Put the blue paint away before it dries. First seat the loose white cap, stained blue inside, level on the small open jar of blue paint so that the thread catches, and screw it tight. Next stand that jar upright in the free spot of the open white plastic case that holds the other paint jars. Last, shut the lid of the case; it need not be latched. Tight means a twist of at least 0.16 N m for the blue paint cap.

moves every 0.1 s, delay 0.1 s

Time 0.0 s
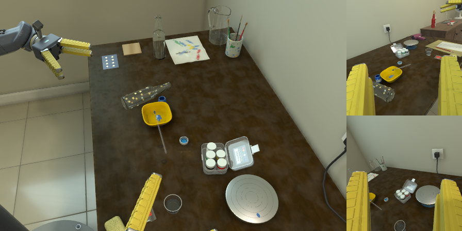C549 R503625305562507578572536440110e398653216 L421649438585507448448499414110e287657449

hold
Re501492493
Re503481483
Re505473477
Re506470477
Re507470478
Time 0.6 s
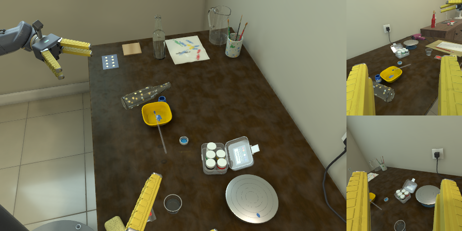C549 R503625305561508578572536440110e400642208 L421649438585507448448499414110e287657449

Re508470480
R500500500500500500460e509471482 L500500500500500500460
R499503505502498501460e513474485 L501500500504500498460
R499508512504495501460e520476488 L502500500509500496460
R500512516505494502460e521488495 L502501500512500494460
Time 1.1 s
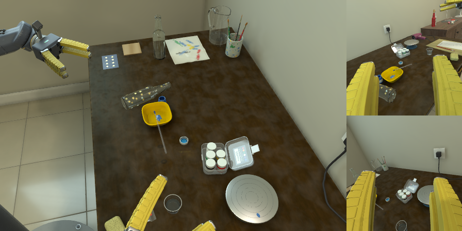C549 R503627308559506581573539444080e407627199 L421649438586508449448506415080e288658449

R500512517505494503465e514509506 L502500500512500494465
R499510517505494502500e505530516 L503500500513500494500
R499510517505493502500e502535521 L503500501513500494500
R500510518505493502500e504531520 L502501501513501494500
R503513528509492504500e514535526 L504501500520501490500
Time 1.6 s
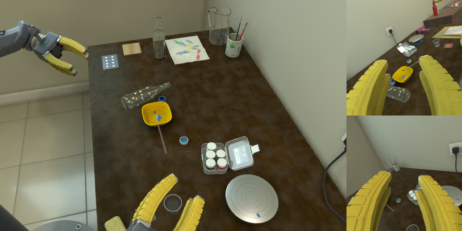C549 R503633317548499588578546457046e411640207 L422649438586509450450532420046e289661446

R507518544514490505500e524544538 L507501500531500484500
R515520553516494506500e530546545 L508501501538500481500
R522520555513502507500e529541547 L507501501540501481500
R524522551506508508500e535522533 L507501501539501483500
R522525545499512508500e550495512 L507501501536501485500
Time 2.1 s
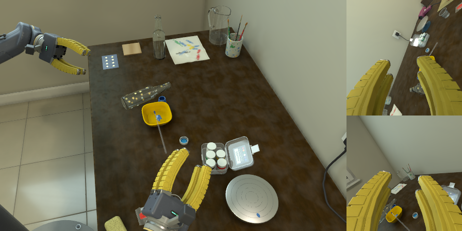C549 R512643344546484587573563473046e426662229 L426650438589512456470588462046e295669438

R519529541494512508500e565476502 L507500501535502485500
R515537543486510508500e579466506 L507501501538502485500
R510540545480508507500e585462517 L508501501540502485500
R503542542476505506500e576467527 L507501501539502485500
R497540539474502505500e555483535 L507501501537502486500
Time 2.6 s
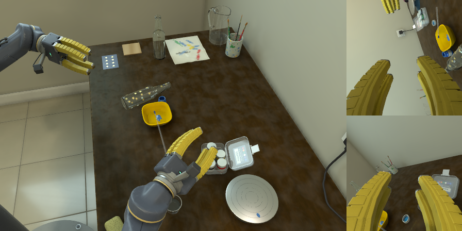C549 R519662368561511579559560446046e464649237 L430651439591514462498595531046e302674431

R491537538472499504500e538498542 L506501501537502487500
R485535538470498503500e525510549 L507501501538503488500
R479532537469496501500e522511553 L507501501540503488500
R476528534469494500500e522508556 L507500501542503488500
R477522528470492500500e519504553 L507501500540503488500
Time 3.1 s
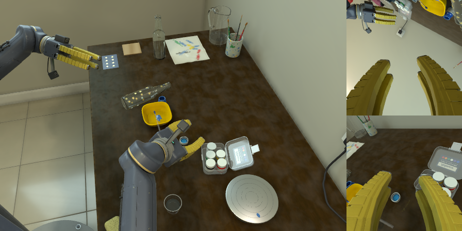C549 R512679386558548566560530426046e476652258 L434651439593517467519554582046e307677426

R479517522473491500500 L507501501537503489500
R483512515479492500500 L505501501529502492500
R488507509486494500500 L503500501519501495500
R494503504492497500500 L501500500510501497500
R498502502
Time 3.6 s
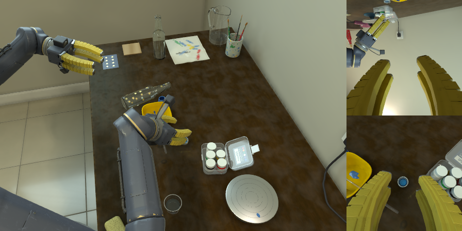C549 R503686395551570550570501429046e483654279 L436651440595517473528502596046e311679422

R500500501
hold
hold
hold
R503505502
R505511504
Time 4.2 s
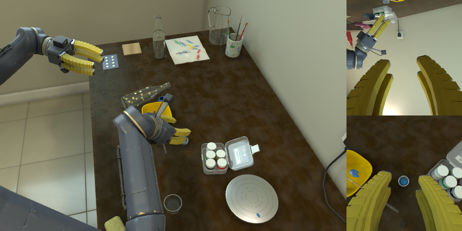C549 R504687396551571549570500429046e483654281 L436651440595517472528500596046e311679422

R509519508 L501500500
R512525511
R513528512
R511527510
R508522508
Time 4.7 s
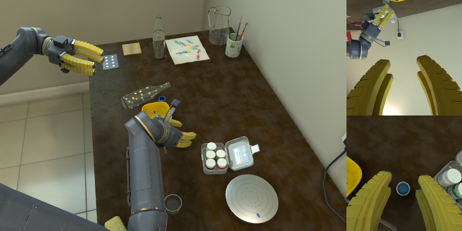C549 R509698400551571549570500428046e482656285 L437651440595517472528500596046e311679422

R506516505
R503509503
R502504502
R501502501
hold
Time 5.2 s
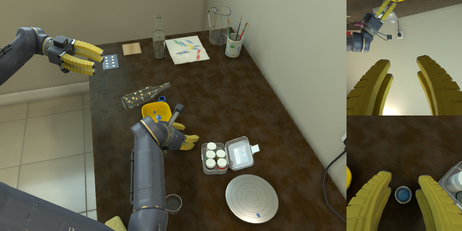C549 R511704402551571550570500429046e481657287 L437651439595517472528500596046e311679422

R500501500500500500490
R500501500500500500490
R500501500500500500490
hold
R500502500500500500490
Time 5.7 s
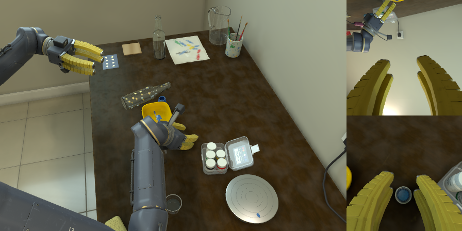C549 R511704403550571550570500429038e481657287 L437651440595517472528500596046e311679422

R500501500500500500490
R500501500500500500490
hold
hold
R500502500500500500490
R500502500500500500490
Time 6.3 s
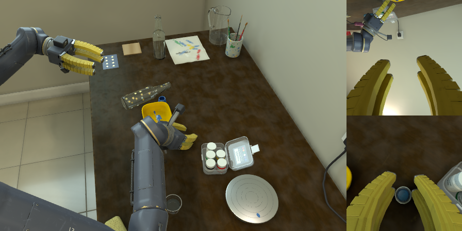C549 R511704403550571550570500429030e481657287 L437651440595517472528500596046e311679422

hold
hold
hold
R500497500 L502501499
R499491500500500501500 L505501499
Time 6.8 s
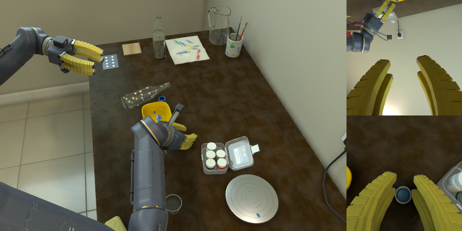C549 R511704403550571550570500429028e481657287 L437651440595517472528500596046e311679422

R497483503502499504500 L509501498
R494478506505498509500e508492497 L512502497
R489475511509496516500 L515503496
R485476514512494522500 L517503495e517503493
R481476517515493526500 L517503495
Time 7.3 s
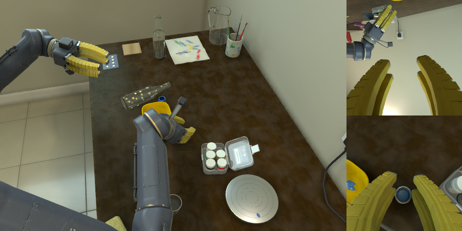C549 R509695405540572556571515431028e485653286 L442652438594517472528500596046e316680421

R479476518516493528500 L517504495501499500500
R478475519517492530500e511485494 L517503495
R479475519517492530500 L517503496
R480476518517492528500 L516503496
R482477517516493526500e498503504 L515503496
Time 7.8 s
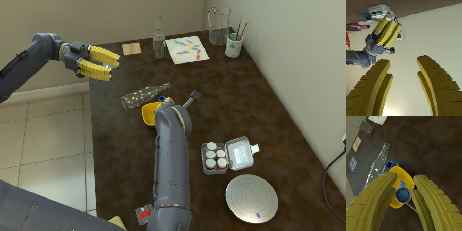C549 R497681416492559581555570454028e492644283 L452654435595517473528500596046e326680418

R482477517516494527500e484522510 L515503495
R480477518517493529500e475532516 L516503495
R479475519518493529500 L517504496
R480474519518493529500 L517503496
R482477516516494526500e461537533 L517503496e517499493
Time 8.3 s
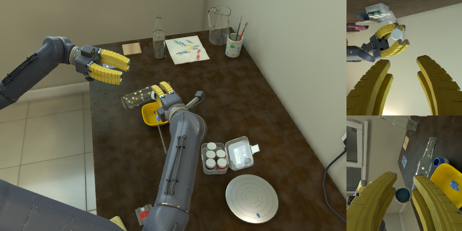C549 R487668426460519590514598486028e480658293 L461656433595517473528500596046e334680415

R485481514513495523500e458535534 L518503495
R489487510510496516500e467525528 L519504494
R493493506506497509500e479514518 L520504494
R496497502503499505500 L519504494
R498499501 L518503495
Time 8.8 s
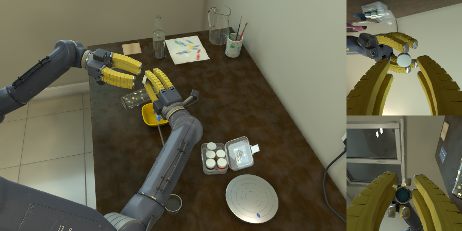C549 R481660431452489587485599504028e467669304 L470658430595517473528500596046e341680412

L514503497
L510502497500500500470
hold
L501500500
hold
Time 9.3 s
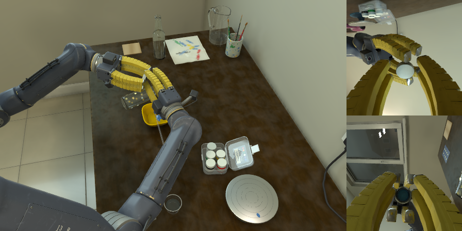C549 R480660431453487587483598505028e466670305 L476659428595517473528500596046e347679411

hold
hold
hold
hold
hold
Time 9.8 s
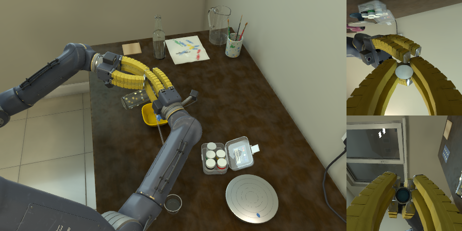C549 R481660431452487587483598505028e466670305 L477659428595517473527499596020e347679411

hold
R500501500500500499514 L500499500500500500495
hold
hold
hold
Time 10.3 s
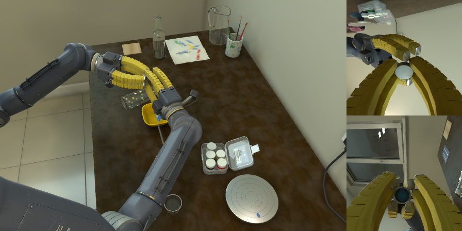C549 R481660431452488587484599505042e466670305 L477659428595517473528499596019e347679411

hold
L500501500
L499500500
L495499501
L489498503500500501500
R500500501499500499500e499501502 L482497505499499502500
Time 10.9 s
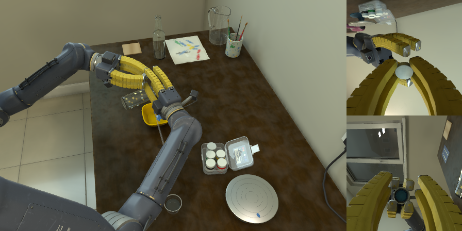C549 R481660431452488587484599505043e466670305 L474658429595518473527500596019e345679412

R500501501499500498500e498501503 L481497505498498502500
Re498501503 L488498503499499501500e481498519
Le479490536
Le480486542
Le483484540
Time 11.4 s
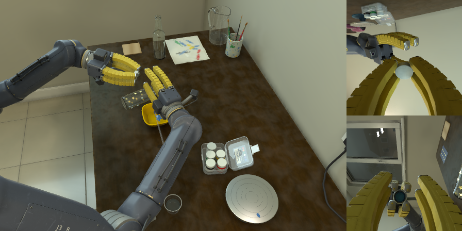C549 R481660432452489587485599504043e465670306 L469657430595519475525501597019e337678420

Le485482539
Le487480538
Le489478537
Le491476535
Le494475533
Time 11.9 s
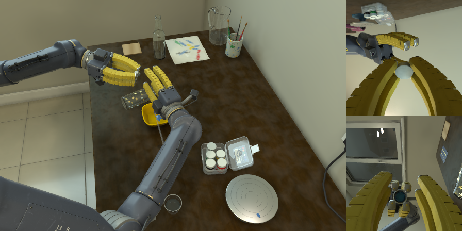C549 R481660431452489587485599504043e465670306 L469657430595519475525501597019e330668440

Le496475530
Le497475528
Le499475526
Le500476523
Le501478520
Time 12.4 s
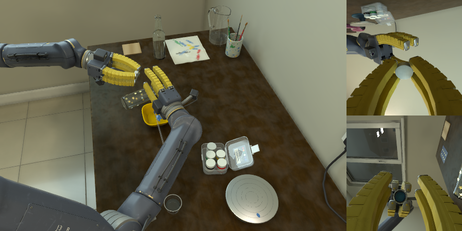C549 R481660431452489587485599504043e465670306 L469657430595519475525501597019e328655455

L500501500e502479518
Le502481516
Le502483513
R500501501499499496491 L495500501499498503500e497494505
R501504502498498488500 L486501503496493509500e488512492
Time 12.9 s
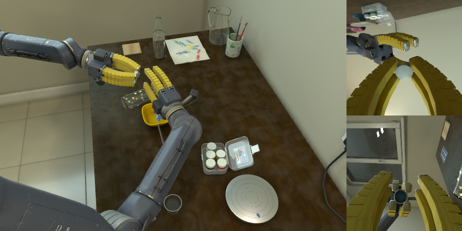C549 R481660432452491587488599503043e466670306 L468658430595520475525502597019e328645464

R502507503496497481500 L481504504492487516500e487520486
R503510504495497475500 L482507504490482521500e497512491
R504512505494496471500 L484508503489479523500e510496502
R504512506493496469500 L484508503488478524500e520489506
R505513506493496468500 L484509503488477526500e528489504
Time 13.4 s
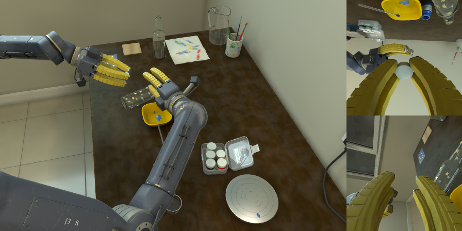C549 R482665434449519584528596496036e474664307 L460661432588548496493521597019e326649461

R505513505493496467500 L484510502488477527500e535488503
R506513505493496466500 L484510501487477528500e540483503
R505512506493496466500 L483510502487476529500e541478505
R505512506492496466500 L482509502487476529500e541472507
R506512505492496466500 L482509501487477528500e539466509
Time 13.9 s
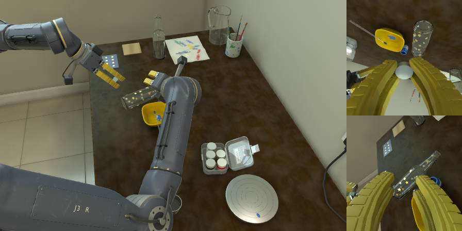C549 R485673437470560574583555489036e484654311 L449667434548587512437525573019e347639464

R506512505493496467500 L483509500487477528500
R505511505494496469500e498499513 L484508500487479526500
R504509505494496473500e496501513 L486506500489481523500
R503506504496498480500 L489504501492486517500
R503504502498499488500 L493502500494492511500
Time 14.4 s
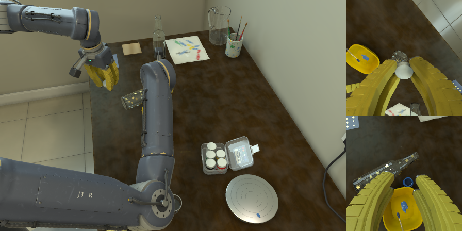C549 R487678440499576565599508492036e484653317 L442670434507600504410505543019e359625467

R501503500499499494500 L496501500497496505500
R500501501499500498500
hold
R500500500
R500501500
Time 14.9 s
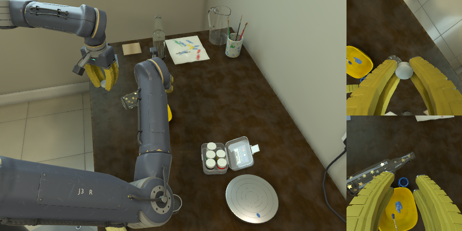C549 R487679440505577564600499493036e483653318 L440671434500600500408500538019e361621468

R500506503
R501513507
R502521512
R502527516500500501500
R502529515
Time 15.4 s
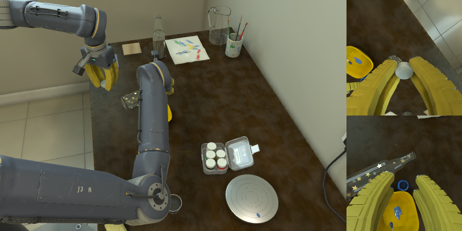C549 R488685444505577564600500493036e481655321 L440671434500600500408500538019e361621468

R501528512e487509510
R501523507e489509506
R500517503
R501511501
R500507500
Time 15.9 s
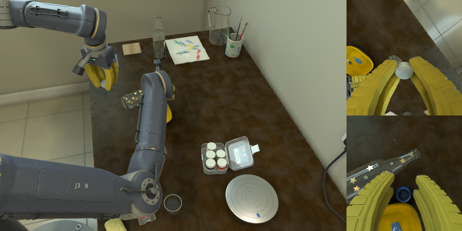C549 R489698448504577564600500493036e476658325 L441671434500600500408500538019e361621468

hold
R500505500500500500476
hold
R500504500499500499500
L501500500
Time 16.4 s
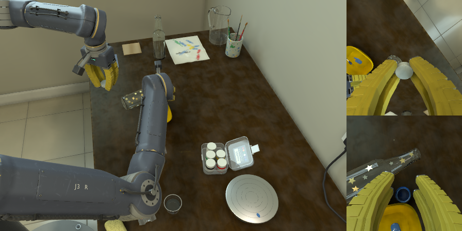C549 R489698448504576565600501493036e476658325 L440671434500600500408500538019e361621468

R499504500
hold
hold
R500502500 L500500500
hold
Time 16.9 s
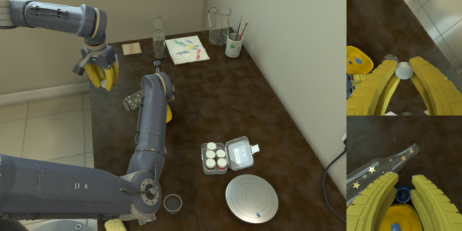C549 R489699448504577564600500493022e476658325 L441671434500600500408500538019e362621468

hold
R500501501
R501498502
R501490503
R501480502
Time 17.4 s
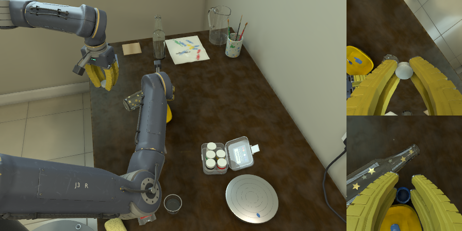C549 R489698449504577564600500493021e476658326 L441671434500600500408500538019e362621468

R500472497
R497469489e509494492
R494472477500502500500
R491479467500505500500
R488488458500508500500
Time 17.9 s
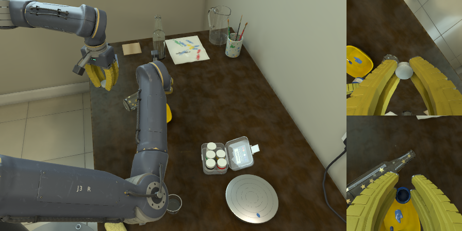C549 R487683442507576564600500490021e480655322 L441671434500600500408500538019e361621468

R487494453500512501500e495513462
R486498450500516501500e488517462
R486501450499517500500e485517464
R487505452499516500500e483516465
R489510455499514500500
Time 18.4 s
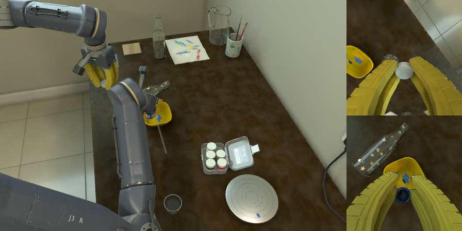C549 R480681417522576561594500466021e477662301 L441671434500600500408500538019e361621468

R490519460499510500500
R491526467500506500500
R492529474500503500500
R494528480e487505475
R496522487
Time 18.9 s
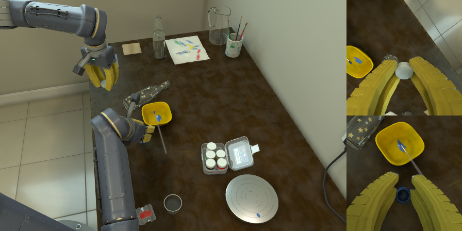C549 R475693399529577557589500454021e469667283 L441671434500600500408500538019e361621468

R498516493
R499510497
R500505499500500500523
hold
hold
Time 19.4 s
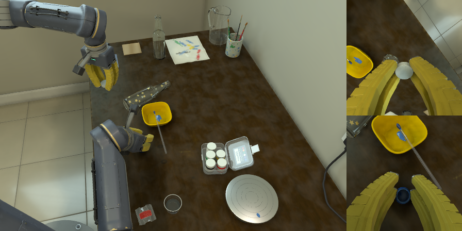C549 R474699396530577557589500454021e466668278 L441671434500600500408500538019e362621468

hold
R500501500
hold
hold
hold
R498496498
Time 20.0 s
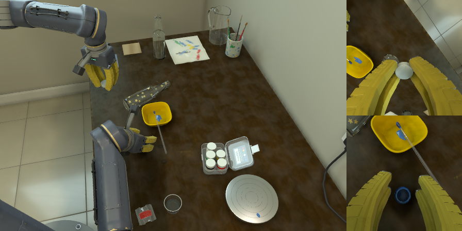C549 R474699396530577557589500454046e466668278 L441671434500600500408500538019e362621468

R497490495
R496483491 L500500499
R494479487501500499503 L502501497
R491478482505500498500 L507502491500499501500
R489479478509500496500e490497468 L513503483
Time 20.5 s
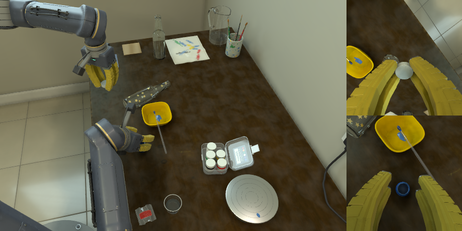C549 R472693392530576557589500454046e467667275 L441671434500600500408500538019e362621467

R488484475514501493500 L521504472500498500500
R486489473518501491500 L527505465500497499500e532505478
R486490472520500489500 L530505460500497499500e535506473
R486490472521500489500 L530506459500497500500e535505471
R486491473521500489500 L529506461500497500500e534503470
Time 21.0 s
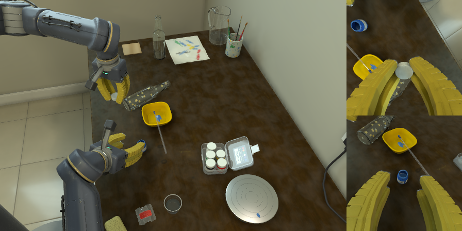C549 R465684379539554574588500453050e456664251 L452673418499600500406500535019e376622458

R486492474520500490500e442495453 L528506463500497499500e531503470
R486493476519500490500e425501461 L526505466500498499500e527503471
R487494478517500491500e411505472 L523504469500498499500e524503473
R489495480515500492500e403507485 L520504473e520502475
R492496485511500494500e408508499 L515504479500499500500e515501480
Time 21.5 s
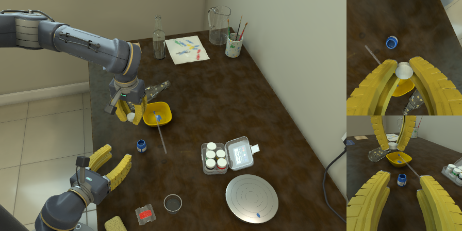C549 R458680366546518587588501453050e423662229 L467676399499600500405499530019e392623441

R494500489507500496500e424507508 L510502486500499500500e510501486
R497501493e455504508 L506501493
R499502497501500499500
hold
hold
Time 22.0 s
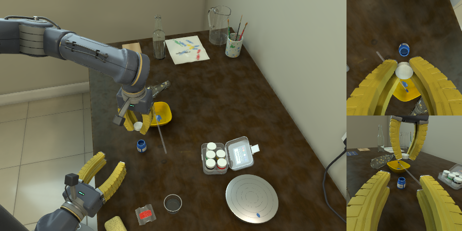C549 R455679360547505588588500453050e392665230 L472677392499600500404499528019e397624435

L500506500
L500514500
L499525500500500499500
L499533500
L499536501
